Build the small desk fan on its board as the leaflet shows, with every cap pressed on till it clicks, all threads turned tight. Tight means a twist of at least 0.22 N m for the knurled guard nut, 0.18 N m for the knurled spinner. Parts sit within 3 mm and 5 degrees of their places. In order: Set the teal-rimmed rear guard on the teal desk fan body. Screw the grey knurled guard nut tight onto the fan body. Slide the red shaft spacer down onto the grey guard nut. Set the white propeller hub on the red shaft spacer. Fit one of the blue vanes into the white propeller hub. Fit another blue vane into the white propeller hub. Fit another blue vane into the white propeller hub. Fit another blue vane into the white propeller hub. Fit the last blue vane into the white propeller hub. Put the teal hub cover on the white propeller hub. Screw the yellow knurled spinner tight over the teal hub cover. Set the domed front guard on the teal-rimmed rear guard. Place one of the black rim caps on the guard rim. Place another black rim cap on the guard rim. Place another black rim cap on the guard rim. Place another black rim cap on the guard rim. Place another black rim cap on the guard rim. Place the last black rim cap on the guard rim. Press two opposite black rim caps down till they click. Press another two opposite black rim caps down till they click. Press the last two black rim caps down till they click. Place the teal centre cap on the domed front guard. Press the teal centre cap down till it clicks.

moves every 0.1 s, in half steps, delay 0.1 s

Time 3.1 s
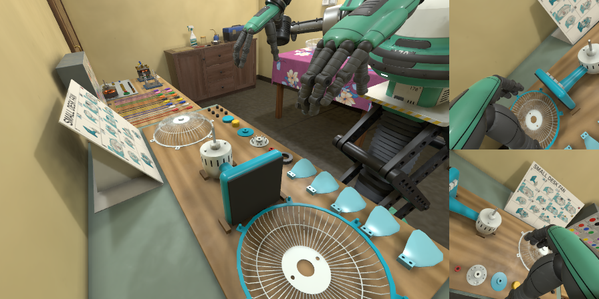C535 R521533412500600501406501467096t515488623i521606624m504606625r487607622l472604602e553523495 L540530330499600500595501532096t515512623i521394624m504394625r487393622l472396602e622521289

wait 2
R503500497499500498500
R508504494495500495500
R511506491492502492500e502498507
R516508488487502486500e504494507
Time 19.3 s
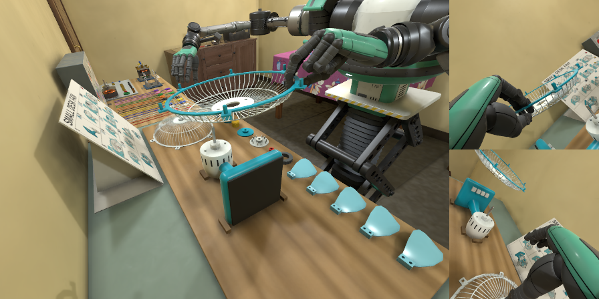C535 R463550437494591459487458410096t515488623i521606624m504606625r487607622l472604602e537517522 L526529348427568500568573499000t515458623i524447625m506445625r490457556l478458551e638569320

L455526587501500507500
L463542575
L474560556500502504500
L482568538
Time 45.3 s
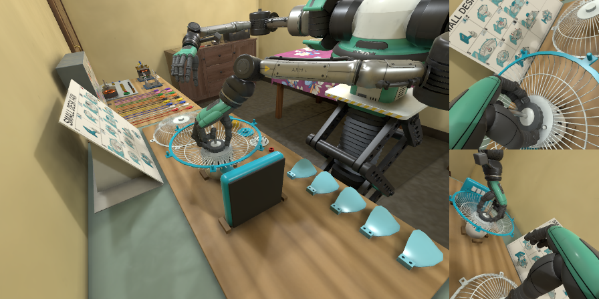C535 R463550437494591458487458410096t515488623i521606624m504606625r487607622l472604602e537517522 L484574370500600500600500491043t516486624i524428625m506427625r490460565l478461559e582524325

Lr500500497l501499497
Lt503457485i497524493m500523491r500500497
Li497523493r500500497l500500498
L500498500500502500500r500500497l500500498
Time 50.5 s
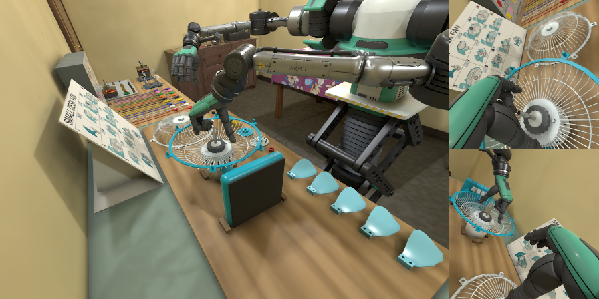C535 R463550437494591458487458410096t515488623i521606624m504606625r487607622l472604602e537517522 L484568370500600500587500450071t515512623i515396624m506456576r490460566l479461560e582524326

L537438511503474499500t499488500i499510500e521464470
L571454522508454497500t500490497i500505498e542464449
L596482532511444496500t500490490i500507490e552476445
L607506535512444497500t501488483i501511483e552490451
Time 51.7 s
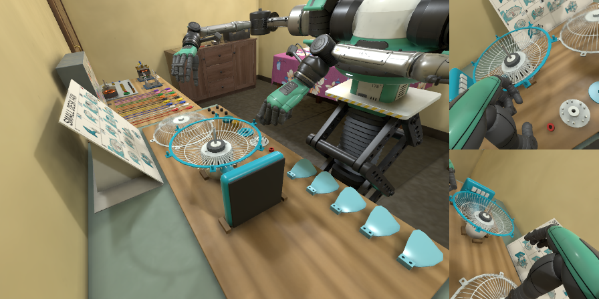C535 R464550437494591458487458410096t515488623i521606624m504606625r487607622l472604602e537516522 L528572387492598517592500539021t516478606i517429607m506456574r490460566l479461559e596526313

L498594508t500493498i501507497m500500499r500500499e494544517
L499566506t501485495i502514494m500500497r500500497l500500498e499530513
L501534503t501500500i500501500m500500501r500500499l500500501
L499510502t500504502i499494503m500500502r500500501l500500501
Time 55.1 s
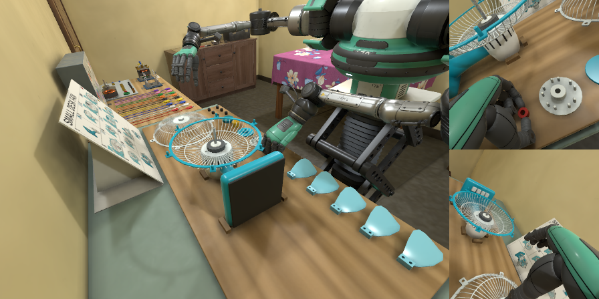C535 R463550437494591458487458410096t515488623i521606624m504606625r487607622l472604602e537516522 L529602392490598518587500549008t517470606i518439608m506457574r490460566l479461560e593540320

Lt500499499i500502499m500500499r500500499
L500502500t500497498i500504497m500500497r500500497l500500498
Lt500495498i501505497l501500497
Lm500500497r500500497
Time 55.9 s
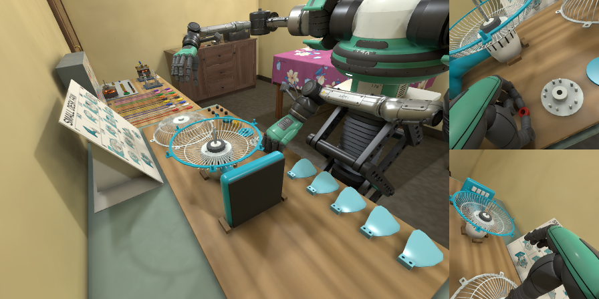C535 R463550437494591458487458410096t515488623i521606624m504606625r487607622l472604602e537516522 L529599391490598518587500549005t518468606i518440608m506456569r490460561l479460555e593539319

L503392488500502500500t499499499m500500497r500499498e501446478
L491382482498514499500m500499498l500499499e507436475
L473388477500528500500t499498499i501505498l500499499e521438470
L444404469500538500500t500497499i501506498m500499499r499499499
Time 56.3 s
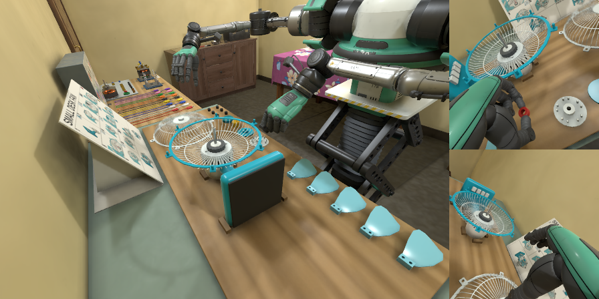C535 R463550437494591458487458410096t515488623i521606624m504606625r487607622l472604602e537517522 L528577388491598519590500544005t518468606i518440608m506456565r490459558l479460553e594529315

L419422462500540500500t499498499i500505498l500499499
L401440458501540498500t499499499i500504498
L392452458502540501500t499498499m500500501
L388460456502540501500t499497498i501505497
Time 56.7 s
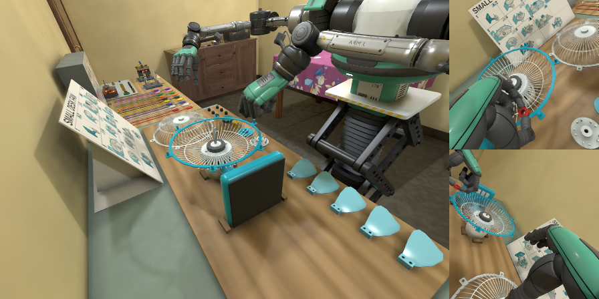C535 R463550437494591458487458410096t515488623i521606624m504606625r487607622l472604602e537516522 L512562381498598520599499517006t518468606i518440608m506455565r490458558l478459552e596520312

L388466456501538503500t500497498i501506497m500500499e461488532
L393482459501538503500t500496498r500499499
L406500465501536503500i502507497m500500498l500500499
L442524477500524500500t500495497r500499499
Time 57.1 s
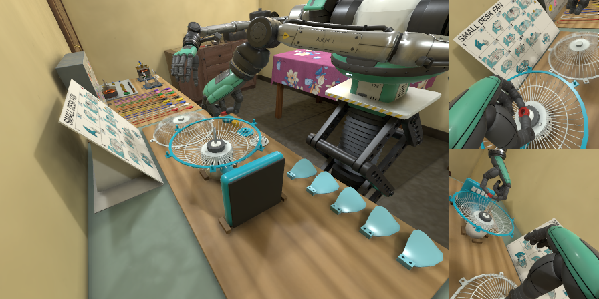C535 R463550437494591458487458410096t515488623i521606624m504606625r487607622l472604602e537516522 L492556373502598521600499493006t518468606i518440608m506455564r490458557l478458552e588518318

L478538490i501507496r500499499
L499530497m500500499
L503512499499500502500t499498499i500505497
Lt499499499i501504498m500500501
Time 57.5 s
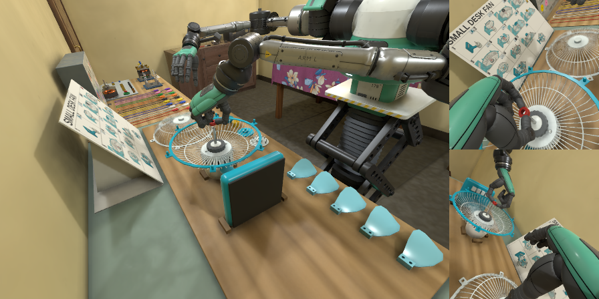C535 R463550437494591458487458410096t515488623i521606624m504606625r487607622l472604602e537516522 L484561370505598521598499482005t518468606i518440608m506455563r490457556l478458551e584522323

Lm500500502r500501502l501500501
L500502500m500501503l501501502
L501504498496500500500t499499499r500501502
L501508498493500501500
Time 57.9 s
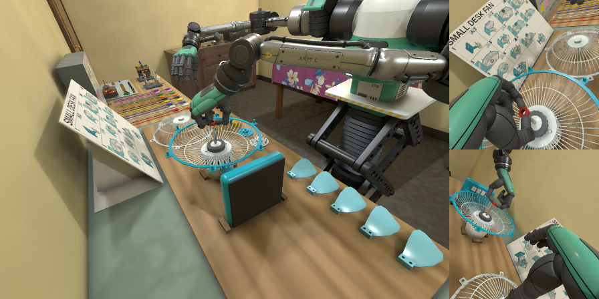C535 R463550437494591458487458410096t515488623i521606624m504606625r487607622l472604602e537516522 L484561370504598520598500482005t518468606i518440608m506456565r490458558l479459553e584522323

L501508498493500501500
L500512500
L500512500
L502512501
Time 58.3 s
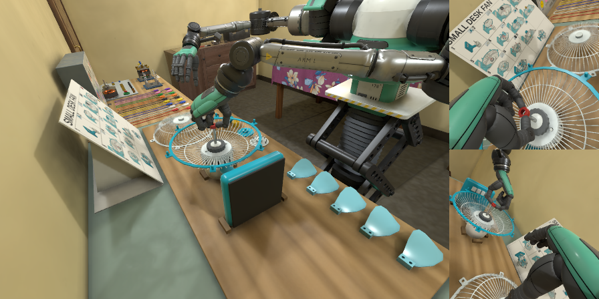C535 R463550437494591458487458410096t515488623i521606624m504606625r487607622l472604602e537516522 L484563370504599516598499482005t518468606i518440608m506456566r490458559l479459553e584522323

L502510501
hold
L500502500
hold
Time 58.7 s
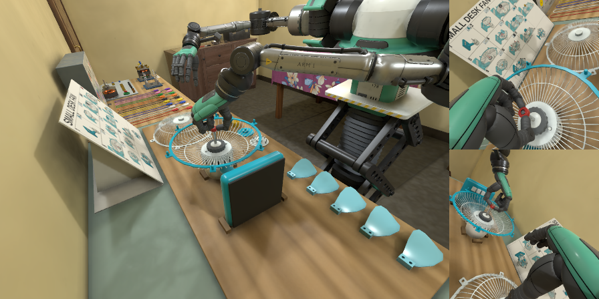C535 R463550437494591458487458410096t515488623i521606624m504606625r487607622l472604602e537516522 L484565370504599516598499482005t517468606i518440608m506456566r490458559l479459553e584523323

hold
L500516500
L501534498
L501546498e502514501
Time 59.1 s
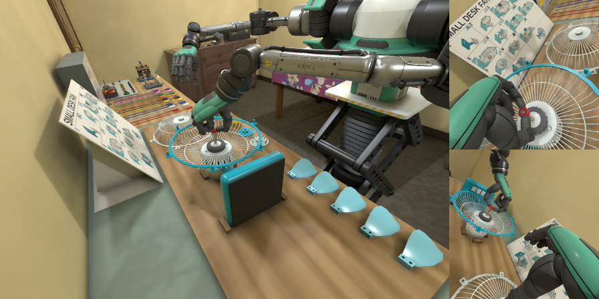C535 R463550437494591458487458410096t515488623i521606624m504606625r487607622l472604602e537516522 L484567370504599516598499482005t517468606i518440608m506456566r490458559l479459553e584524323

L500542500
L502532501
L502520501
hold
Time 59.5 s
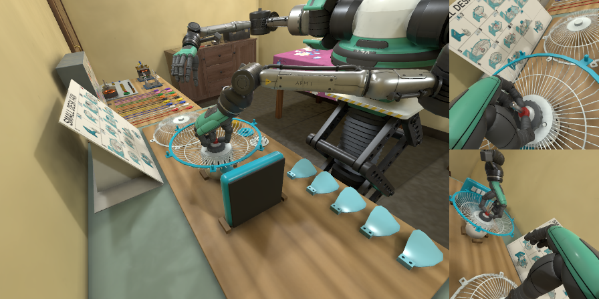C535 R463550437494591458487458410096t515488623i521606624m504606625r487607622l472604602e537516522 L484575370504599516598499482005t517468606i518440608m506456566r490458559l479459553e584527324

L500502500
Lm500500501
Ll500500501
Li501503498
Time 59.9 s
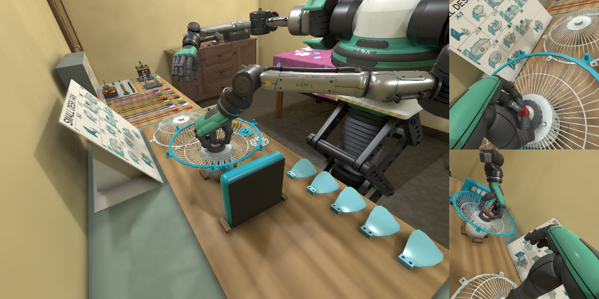C535 R463550437494591458487458410096t515488623i521606624m504606625r487607622l472604602e537516522 L484576370504599516598500482005t517468606i518440608m506456566r490458559l479459553e585527324

L500500500t500499500i500501500m500500499l501500500
L500498500t500501500i500499500l500500499
Lt500502500
Lt500503500i500498500
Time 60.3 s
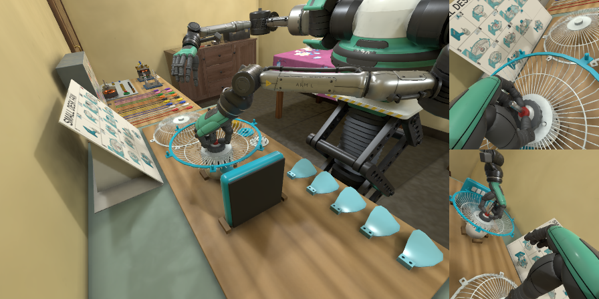C535 R463550437494591458487458410096t515488623i521606624m504606625r487607622l472604602e537516522 L484575370504599516598499482007t518469607i518439608m506456566r490458559l478460553e585527324

Lt500503501i500498500
Lt499505500i499493500m500500502r500500501l501500501
L502498501i499494500m500500505r500500502l500500503
Lm500500506
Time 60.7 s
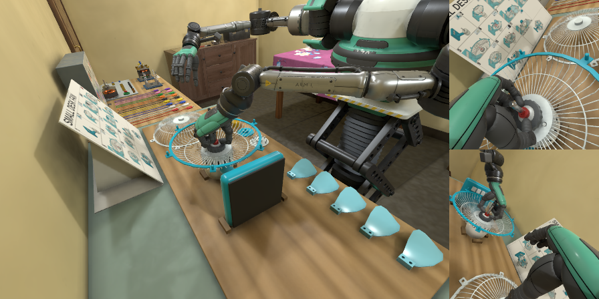C535 R463550437494591458487458410096t515488623i521606624m504606625r487607622l472604602e537516522 L484575370504599516598499482014t517474607i518434608m506456567r490458559l478460553e585527324

Rr500497501 Lt501500500m500500505r500500502l500500503
Ri501500500m501500500r500476499l501488505 Lt501499500m500500503r500500502
Ri502500500m502500500r501442481l505457504 Lt500499500m500500502
Ri502500500r502441455l507438480 Lr500500502l500500502
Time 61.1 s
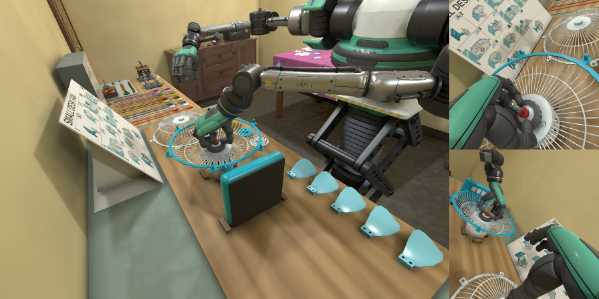C535 R463550437494591458487458410096t515488623i522606624m505606625r487589622l473596606e537516522 L485575370504599516598499482016t517474606i517432608m506457573r490458562l478460557e585527324

Rr503464451l505451456 Lm500500501r500500502
Rl503479459 Lr500500502
Ll501501501
Rl500502493 Lr500501501
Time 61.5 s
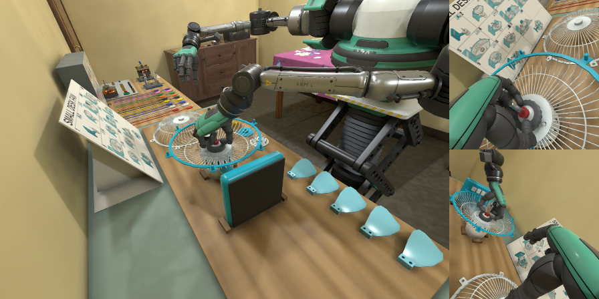C535 R463550437494591458487458410096t515488623i523606624m506606625r490540571l479538566e537516522 L485575370504599516598499482015t517474606i517432608m506457574r490458564l478460559e585527324

R506502496502498501500t500504501i500493501m500496500r500500495l500501495 L500492500
R524512487504494500500t500509501i500488501m500490500 L500468500499500502500r500501501
R545524475509488500500t500511501i501486501m500488500 L504436497498502504500
R569538462514482498500t500513500i501488500m500488500 L511402492497504507500
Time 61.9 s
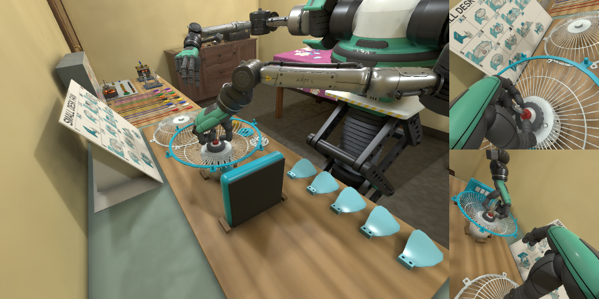C535 R466552436495592460490460409088t515494624i523595626m506599625r490540566l479539560e537516522 L484571370503599516598500482015t517474606i517432608m506457574r490459565l479461559e585526323

R586546452516478499500t500511500i500496500m500489500 L522386482495506511500e524450467
R596550446518476500500t500505500i500496500m500495500 L539386463495508515500
R596550446518476500500t500503500i500499500m501500500 L560406442494508517500
R597550444520476500500t500510500i500495500m500497500r500501499l500500499 L578436424494508517500
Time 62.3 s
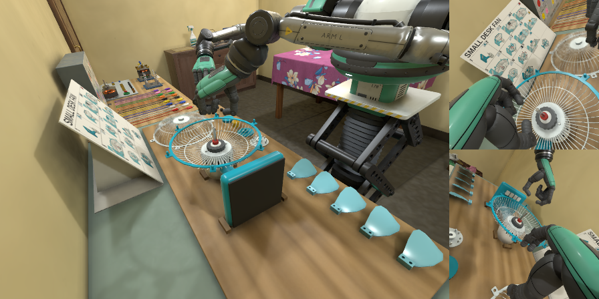C535 R482560428500595469502469405067t515506624i524588626m506588625r490540566l479539559e538517522 L489552366496599513597507478015t517474606i517432608m506457574r490459565l479461559e590517317

R597552444519476502500t500501500i500501500m500499500r500501500l500500501 L590468412496508514500
R596554446518476504500t500499500i500500499m500498500l500500501 L595494405497508512500e622510438
R593554447518474504500i500501500r500500501 L597508406497508512500e628512449
R593556447518474504500e464508459 L597518406497508512500e632516463
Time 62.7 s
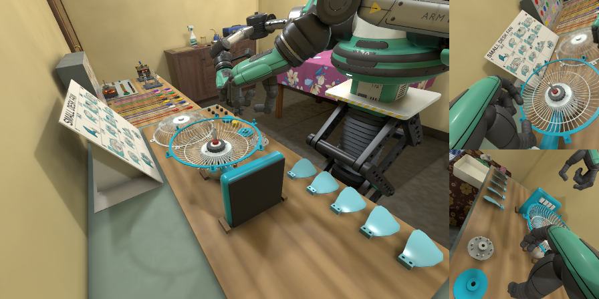C535 R504573415503599485521484403063t515508624i524586625m506587625r490541566l478539560e534519519 L508543346484598509594518472015t517474606i517432608m506457574r490459565l479461559e611517303

R585556450518476504500 L590524412499508511500e628516476
R563548459514480504500 L572530430500506509500
R540540472509486504500 L549530452499504506500
R517522488 L524518478
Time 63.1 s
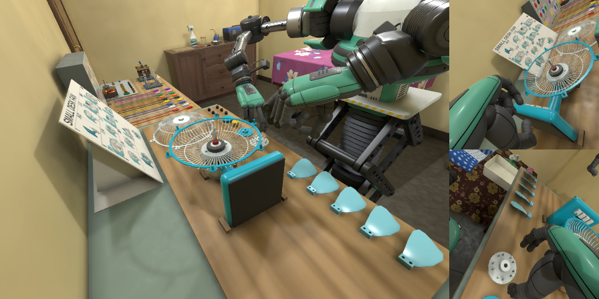C535 R520584406501600497537496407064t515507624i524586626m506587625r490540566l478539560e527521510 L524548330476597509591525467015t517474606i517432608m506457574r490459565l479461559e636520297

R504508500502498501500
hold
L500500500
hold
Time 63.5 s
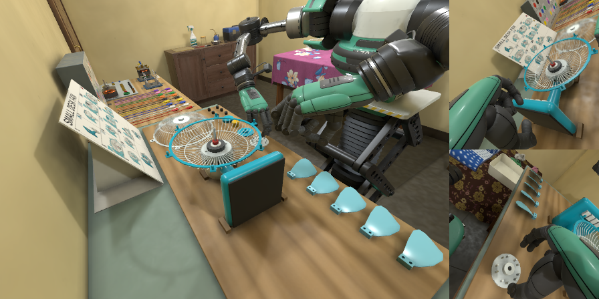C535 R521586406501600498538498408064t515507624i524586626m506587625r490540566l478539560e525522508 L526549329476597509591526467015t517474606i517432608m506457574r490459565l479461559e640521297

hold
hold
L500500500
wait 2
R497530501t500504500i500497500m500496500
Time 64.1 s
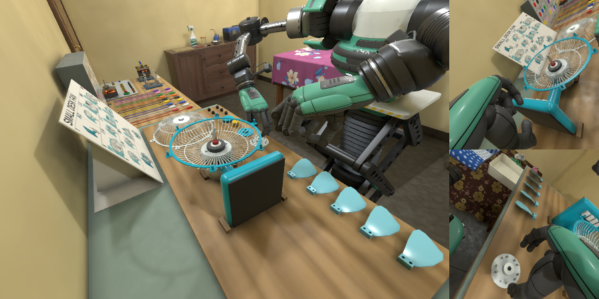C535 R521586406501600498538498408064t515507624i524586626m506587625r490540566l478539560e525522508 L526550328476597509591526467015t517474606i517432608m506457574r490459565l479461559e640521297

R496558505498502499500t500505500i500496500m500495500
R497558505t500505500i500496500m500495500
R498536504t500504500i500495500m500495500
R502516501t500504500i500495500m500495500
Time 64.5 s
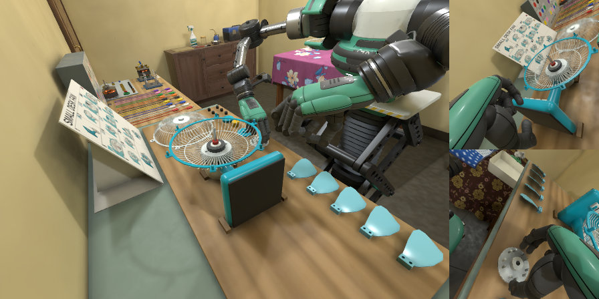C535 R520595406501600497537497407054t515512624i524582626m506581625r490540566l478539560e525525507 L526550328476597509591525467015t517474606i517432608m506457574r490459565l479461559e640521297

Rt500504500i500495500m500499500
Rt500504500i500495500m500501500
Rt500504500i500494500
Rt500504500i500494500
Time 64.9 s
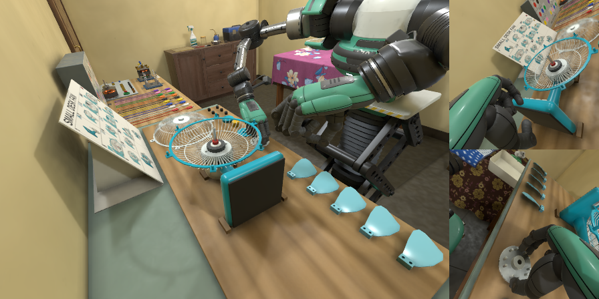C535 R520596406501600497538497407046t515516624i524575626m506580625r490540566l478539560e525526507 L526550328476597509591526467015t517474606i517432608m506457574r490459565l479461559e640521297

Rt500504500i500494500
Rt500504500i500494500
Rt500504500i500494500
Rt500503499i500498499m500498499
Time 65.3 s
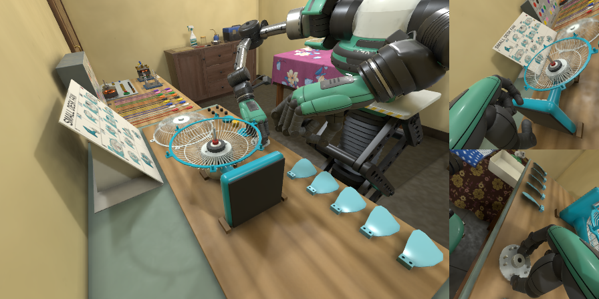C535 R520596406501600497538497407040t515520625i524569626m506580625r490540566l478539560e525526507 L526550328476597509591526467015t517474606i517432608m506457574r490459565l479461559e640521297

Rt501509498i499496498m500495499r500500498l501500498
Rt501516497i499493498m500492499r500500497l501500497
Rt501517497i499491498m500492499
Rt501517496r500500497l501500497
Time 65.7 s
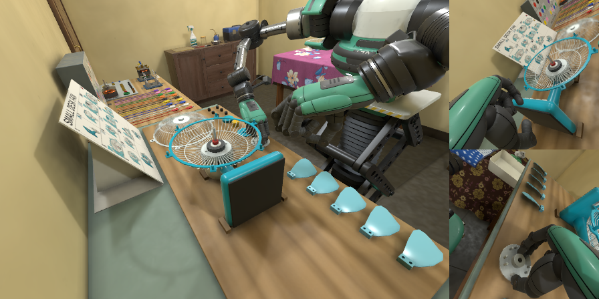C535 R520596406501600497538497407037t515521624i524568625m506578625r490540564l479539557e525526507 L526550328476597509591526467015t517474606i517432608m506457574r490459565l479461559e640521297

Rt501518496i499490498m500492498r500500497
R500496500l501500497
R503474504500508500500r500500497
R504444506500516500500t502518496i498491498l500500498
R505406504502532501500r500500497l500501498
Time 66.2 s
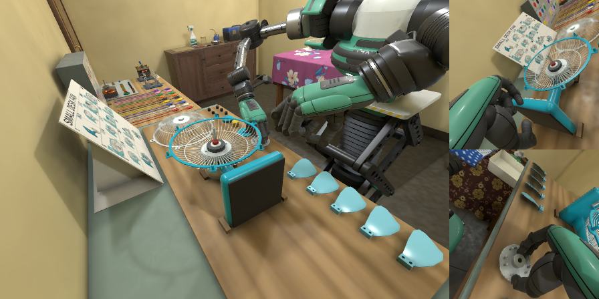C535 R520596406501600497537497407037t515521624i524568626m506578625r491540561l480539555e526525508 L526550328476597509591526467015t517474606i517432608m506457574r490459565l479461559e640521297

R501380498502546501500
R484372482500558500500e508460517
R462380462498562499500r499501499l500501499e487464485
R440400439501562498500e463470452
